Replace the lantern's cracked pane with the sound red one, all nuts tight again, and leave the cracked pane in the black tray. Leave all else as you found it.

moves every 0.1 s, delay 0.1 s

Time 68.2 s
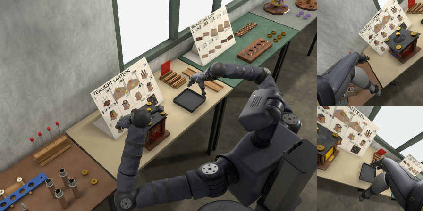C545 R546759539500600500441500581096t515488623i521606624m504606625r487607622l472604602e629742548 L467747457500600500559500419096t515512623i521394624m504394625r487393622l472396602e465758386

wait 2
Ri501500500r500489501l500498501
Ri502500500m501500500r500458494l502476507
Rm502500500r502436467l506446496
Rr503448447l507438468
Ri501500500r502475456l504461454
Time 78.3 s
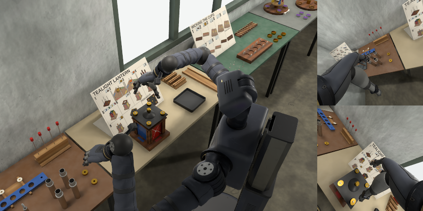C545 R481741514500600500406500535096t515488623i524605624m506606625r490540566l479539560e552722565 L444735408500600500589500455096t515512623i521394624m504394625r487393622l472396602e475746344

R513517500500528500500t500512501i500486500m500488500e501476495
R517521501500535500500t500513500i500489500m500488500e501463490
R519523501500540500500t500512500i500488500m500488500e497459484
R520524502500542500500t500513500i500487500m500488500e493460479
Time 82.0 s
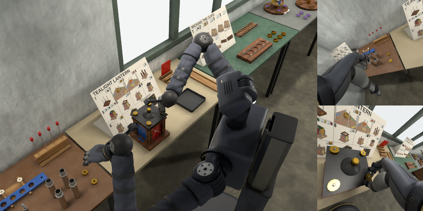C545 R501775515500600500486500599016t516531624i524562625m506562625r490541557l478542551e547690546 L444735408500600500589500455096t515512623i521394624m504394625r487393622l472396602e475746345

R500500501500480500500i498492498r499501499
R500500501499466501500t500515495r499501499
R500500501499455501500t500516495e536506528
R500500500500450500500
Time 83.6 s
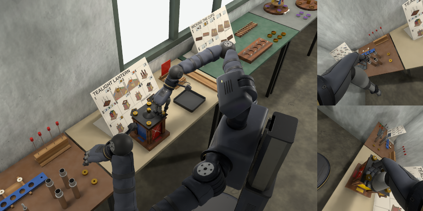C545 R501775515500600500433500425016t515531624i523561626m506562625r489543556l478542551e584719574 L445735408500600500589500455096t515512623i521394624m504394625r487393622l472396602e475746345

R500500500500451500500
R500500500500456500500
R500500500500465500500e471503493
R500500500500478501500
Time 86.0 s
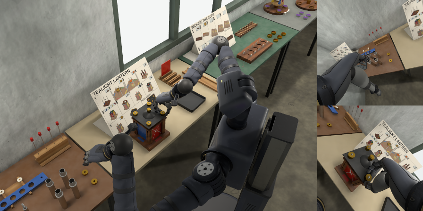C545 R501775515500600499411500545027t515526624i523568626m506567625r490540564l478540558e573709570 L445735408500600500589500455096t515512623i521394624m504394625r487393622l472396602e475746345

R500499500501558499500e443482465
R500500500501558499500l501499501
R500500500501559498500e459482463
R501501499500554498500e470474460
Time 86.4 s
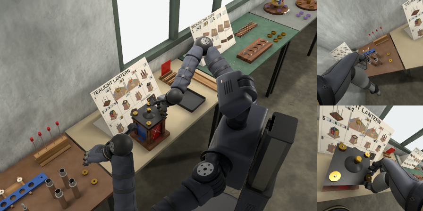C545 R501774515499600499465500594027t515526624i523568626m506567625r490540566l478540559e550702557 L444735408500600500589500455096t515512623i521394624m504394625r487393622l472396602e475746345

R500499499501543499500e481480470
R500499499500529499500e489490482
R501500500500513499500
R501500500500503500500
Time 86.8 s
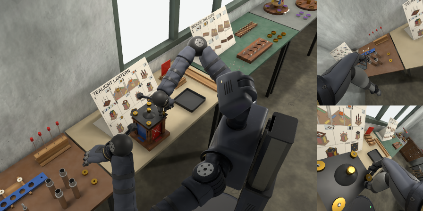C545 R501774515500600500531500595027t515526624i523568626m506567625r490540566l479539560e541694544 L444735408500600500589500455096t515512623i521394624m504394625r487393622l472396602e475746345

hold
hold
R500500500t500505500i500494500m500495500
hold
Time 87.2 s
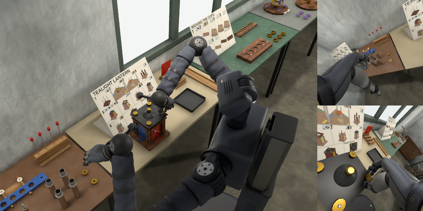C545 R501774515500600500531500595027t515526624i523568626m506567625r490540566l479539560e541694544 L444735408500600500589500455096t515512623i521394624m504394625r487393622l472396602e475746345

R500500501499498500500t500505500i500494500m500495500
R500500500500497500500t500499500i500498500m500495500
R500500500500496500500m500497500
R500500500500494500500t500506499i500496499m500498499l500500499
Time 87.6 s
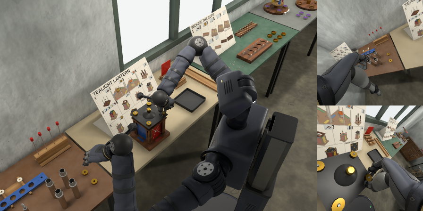C545 R501774515500600500528500596020t515528625i524563626m506562626r490540566l479539560e541694544 L445735408500600500589500455096t515512623i521394624m504394625r487393622l472396602e475746345

R500500500500486500500t501512497i499494498m500497498r500500497l500500498
R500500500500476500500l501500497
R500500500500462500500t500510497r500500497
R500500500500449500500i499494498r500500497l501501497e529498522
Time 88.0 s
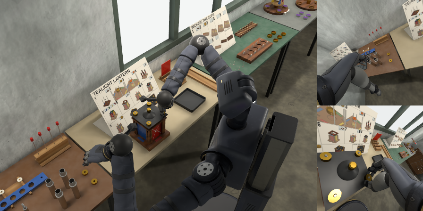C545 R501775515500600500501500600017t516530624i524562626m506562625r490540563l479539557e544693546 L444735408500600500589500455096t515512623i521394624m504394625r487393622l472396602e475746345

R500500501500443500500t500510497m500496498
R500500500499442500500t500512497i499493498r500500497l500500498e548510535
R500500500499443500500t500513496m500495498r500501497l500500498
R501499500500445501500l500500498e555522533
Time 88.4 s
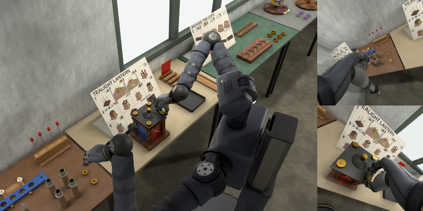C545 R501775515501600499434501575017t516530624i524562625m506561625r490540561l479540555e559695558 L444735408500600500589500455096t515512623i521394624m504394625r487393622l472396602e475746345

R501500500500450501500r500501497l500501498e550519524
R500500500500455501500l500501498e541514515
R500499500499458500500
R500499500499462500500i499492498r500501499l500501499
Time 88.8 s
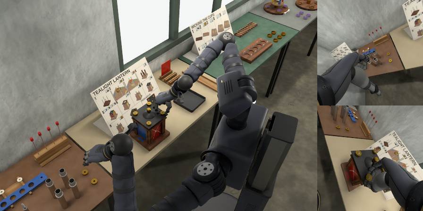C545 R501775515500600500400500501016t516531624i524562626m506562625r490541557l478541552e580703568 L445735408500600500589500455096t515512623i521394624m504394625r487393622l472396602e475746345

R500500500500465501500
R500499500500465501500e506522508
R499499500500464500500r500501499e499534511
R499500500500462500500e492538510
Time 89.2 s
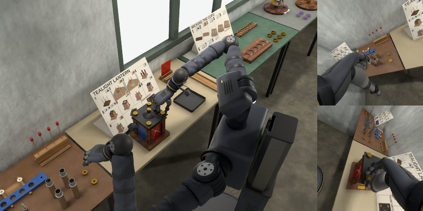C545 R501774515500600500413500450016t516530624i524561626m506561625r490542556l478541551e586710572 L445735408500600500589500455096t515512623i521394624m504394625r487393622l472396602e475746345

R500500500500461500500e484538506
R500500500500456500500e476531502
R500500500500449500500
R500499500500452500500
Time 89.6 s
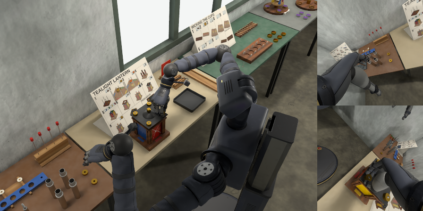C545 R501774515500600500450500413016t516530624i524561626m506561625r490543556l478541551e580725575 L445735408500600500589500455096t515512623i521394624m504394625r487393622l472396602e475746345

R500499500500462500500
R500499500500476500500
R500499500500489500500
R500500500501497500500
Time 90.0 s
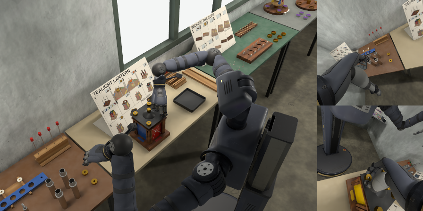C545 R501774515500600499503499400016t516530624i524562626m506561625r490543556l478541551e568729572 L444735408500600500589500455096t515512623i521394624m504394625r487393622l472396602e475746345

hold
Rt499508498i499495498m500497499
R500499500500502500500t499504499i499498499m500499499
R500499500500505500500t500499500i500501500m500501500
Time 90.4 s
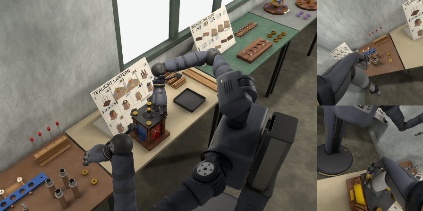C545 R501774515500600499506499400017t516530624i524562626m506561625r490543556l478541551e567729572 L444735408500600500589500455096t515512623i521394624m504394625r487393622l472396602e475746345

R500500500500513500500t500499500i500501500m500502500
R500500500501522500500t500497500i500502500m500503500e519496505
R500500500501533500500t500497500i500503500m500504500
R501500500500543500500i500503500e532490505
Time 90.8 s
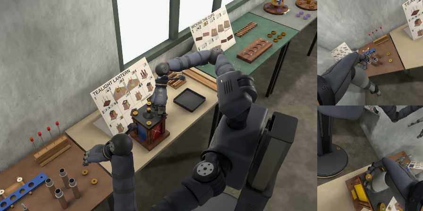C545 R501774515500600500487500401021t516528624i524564626m506564625r490543556l478541551e571728573 L444735408500600500589500455096t515512623i521394624m504394625r487393622l472396602e475746345

R501500500500547500500i500504500r500500501l500500501e533485504
R501499500500545500500m500501500r500500503
R500499499499542500500r500499504l501498505
R500500499499540500500t499500500i499500500r500498507l501499503
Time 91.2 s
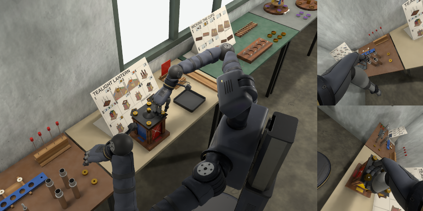C545 R501774515501600501429501429027t516526624i524568626m506567625r490542557l478541552e584723575 L445734408500600500589500455096t515512623i521394624m504394625r487393622l472396602e475746345

R500500500500540500500m501501500r500499504e501487498 L500500500
R500500500500540500500r500501503l501498503e493481496
R500499499500542500500r500500502
R500500500501545500500r500499503
